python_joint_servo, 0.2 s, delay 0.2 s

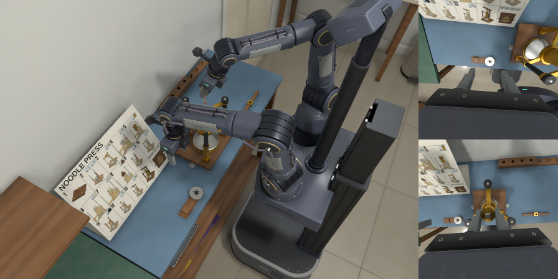R joints -70 32 -28 80 -14 70 45, 426 79 1140, 35 1 -94, 3 -100 0, 29. L joints -21 6 -29 97 -17 76 -4, 397 323 1070, 0 0 -100, 0 -100 0, 60. Torso joints 498. Base. Camera -28 857 2077, 29 -51 -81, -87 -48 -1
right.servo_j([-1.220, 0.564, -0.490, 1.391, -0.246, 1.226, 0.789])
right.gripper.move(0.029)
left.servo_j([-0.373, 0.107, -0.504, 1.687, -0.305, 1.326, -0.062])
left.gripper.move(0.060)
torso.move(0.498)
base.move(0.000, 0.000, 0.000)

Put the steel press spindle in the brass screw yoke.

right.servo_j([-1.216, 0.571, -0.489, 1.450, -0.250, 1.162, 0.804])
right.gripper.move(0.000)
